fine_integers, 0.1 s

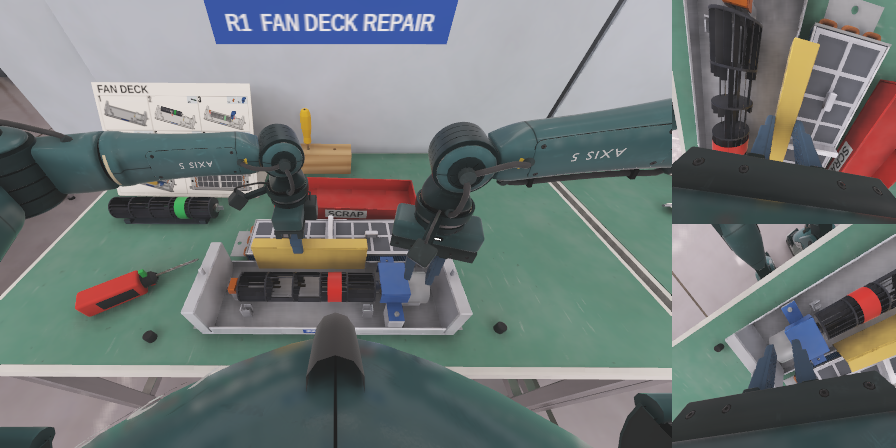R 331 -138 135, -8 -1 -100, 31 95 -3, 23. L 436 76 90, -1 -2 -100, 100 0 -1, 25. Base. Head 0 47. Camera 108 0 495, 68 0 -73, 0 -100 0
33081,-13795,13503,-4757,-30220,303,2277,43599,7638,9013,22184,22082,-291,2524,0,0,0,-15,8213

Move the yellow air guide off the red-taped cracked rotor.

30485,-11491,11603,-4757,-30220,303,2277,43864,7650,8855,22094,21998,-129,20,3,-8,-3,5,8204
